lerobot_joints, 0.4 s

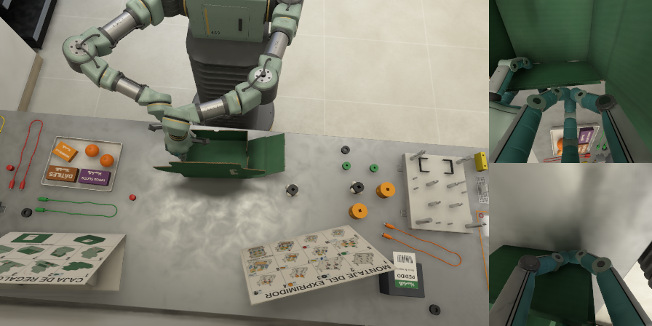R joints 100 41 -113 115 99 -65 -58, 492 -139 21, 20 24 -95, -88 48 -7, 5, tips 0 -9 145, 5 -1 146, -14 9 144. L joints 97 -7 -92 60 124 -97 -53, 568 -135 113, 13 -13 -98, 86 52 4, 0, tips 0 7 147, 7 -4 147, -6 -4 147. Torso joints 330. Base. Camera 912 103 1149, -30 0 -95, -7 100 2
{"right_j1.pos": 100.1, "right_j2.pos": 41.1, "right_j3.pos": -113.1, "right_j4.pos": 115.0, "right_j5.pos": 99.0, "right_j6.pos": -64.8, "right_j7.pos": -58.1, "right_grip.pos": 3, "right_thumb_x.pos": 0.0, "right_thumb_y.pos": -9.1, "right_thumb_z.pos": 144.5, "right_index_x.pos": 4.9, "right_index_y.pos": -0.7, "right_index_z.pos": 145.8, "right_middle_x.pos": -14.2, "right_middle_y.pos": 9.1, "right_middle_z.pos": 144.3, "left_j1.pos": 97.4, "left_j2.pos": -7.1, "left_j3.pos": -92.3, "left_j4.pos": 59.6, "left_j5.pos": 123.6, "left_j6.pos": -97.0, "left_j7.pos": -52.8, "left_grip.pos": 0, "left_thumb_x.pos": 0.0, "left_thumb_y.pos": 7.1, "left_thumb_z.pos": 147.2, "left_index_x.pos": 6.7, "left_index_y.pos": -3.9, "left_index_z.pos": 147.1, "left_middle_x.pos": -6.2, "left_middle_y.pos": -4.0, "left_middle_z.pos": 147.4, "t1.pos": 329.9, "forward.pos": 0.0, "left.pos": 0.0, "turn_left.pos": 0.0}

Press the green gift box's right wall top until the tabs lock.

{"right_j1.pos": 99.8, "right_j2.pos": 41.2, "right_j3.pos": -113.0, "right_j4.pos": 114.7, "right_j5.pos": 99.0, "right_j6.pos": -64.6, "right_j7.pos": -58.5, "right_grip.pos": 4, "right_thumb_x.pos": 0.0, "right_thumb_y.pos": 5.7, "right_thumb_z.pos": 135.6, "right_index_x.pos": -19.9, "right_index_y.pos": -11.7, "right_index_z.pos": 127.6, "right_middle_x.pos": 2.9, "right_middle_y.pos": -1.9, "right_middle_z.pos": 133.2, "left_j1.pos": 95.4, "left_j2.pos": -6.3, "left_j3.pos": -93.0, "left_j4.pos": 60.9, "left_j5.pos": 121.1, "left_j6.pos": -95.2, "left_j7.pos": -52.4, "left_grip.pos": 0, "left_thumb_x.pos": 0.0, "left_thumb_y.pos": 2.6, "left_thumb_z.pos": 144.7, "left_index_x.pos": 0.4, "left_index_y.pos": -0.3, "left_index_z.pos": 143.6, "left_middle_x.pos": 0.2, "left_middle_y.pos": -0.4, "left_middle_z.pos": 143.7, "t1.pos": 329.8, "forward.pos": 0.1, "left.pos": 0.0, "turn_left.pos": 0.0}
